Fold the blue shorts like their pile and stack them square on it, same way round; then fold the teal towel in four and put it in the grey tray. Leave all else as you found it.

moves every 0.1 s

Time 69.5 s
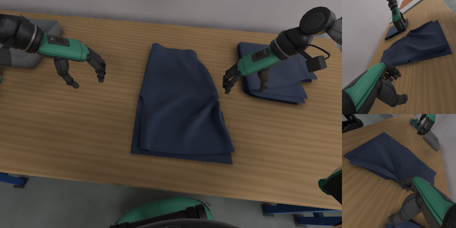C557 R561598337517599498402517514088t515495624i521599625m504598625r487599622l472599605e622543267 L446587330500600500410500457051t515486625i521420626m504420625r487419621l473417609e383547249 E488548

R494500504 L494500496500498500500 B500501492
R492499504500498500500 L492499496500497500500 B500501490
R490499504500498500500 L490499496 B499500488
R489500505500497500500 L490500495500498500500 B499500487
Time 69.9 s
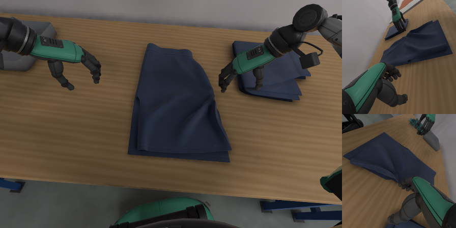C557 R558598338517599498402517511088t515495624i521599625m504598625r487599622l472599605e620547270 L443587329500600500411500455051t515486625i521420626m504420625r487419621l473417609e382546246 E488548

R489500506500497500500 L490500493500497500500 B500501486
R487499506500497500500 L489499493500497500500e494493488 B500501484
R485500506500497500500 L487500493499496500500 B500501483
R485500507500497500500 L486500492500496500500 B500501482
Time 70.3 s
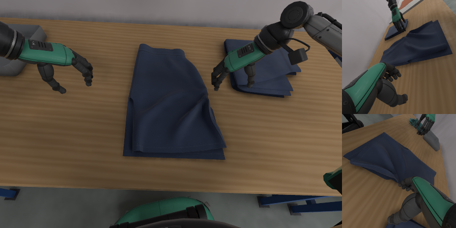C557 R552598341517599499402517506088t515495624i521599625m504598625r487599622l472599605e616553275 L438587326500600500413500450051t515486625i521420626m504420625r487419621l473417609e379544241 E488548

R485500507500496500500 L486500491500496500500 B499501481
R483499507500496500500 L485499491500496500500 B499501480
R482499506501496500500 L485499489500496500500 B500501479
R481500506501495500500 L484500489500496500500 B500501478
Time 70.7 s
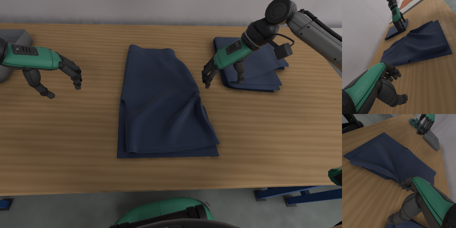C557 R545598344517599500401517500088t515495624i521599625m504598625r487599622l472599605e610557281 L431587322500600501416500445051t515486625i521420626m504420625r487419621l473417609e377543234 E488548

R481500507500495500500 L484500489500496500500 B500502477
R480499507500496500500 L484500488500495500500 B499502476
R479500506500496500500 L483500487499495500500 B499501476
R479500505500495500500 L484499486499495500500 B500501476
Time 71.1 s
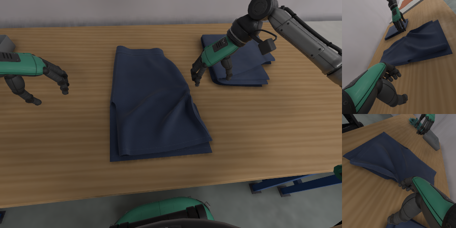C557 R536598347517598501402517493088t515495624i521599625m504598625r487599622l472599605e603560287 L425587317500600500420500439051t515486625i521420626m504420625r487419621l473417609e375540226 E488548

R479499506500495500500 L485499487500495500500 B500501475
R478500506500495500500 L484500487500495500500 B499501475
R478499505501495500500 L484500486500495500500 B499502476
R479499504501495500500 L485499485500496500500 B500502476
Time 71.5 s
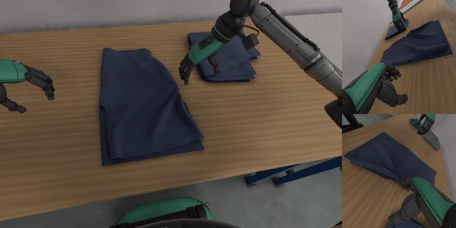C557 R527598349517598502403518485088t515495624i521599625m504598625r487599622l472599605e594562293 L418587311500600500425500434051t515486625i521420626m504420625r487419621l473417609e374536216 E488548

R478499504500495500500 L484500485500496500500 B500501475
R478500504500495500500 L485500486500495500500 B500501476
R480501503500496500500 L487499486500495500500 B499501477
R480500502500496500500 L487499486500495500500 B499501477
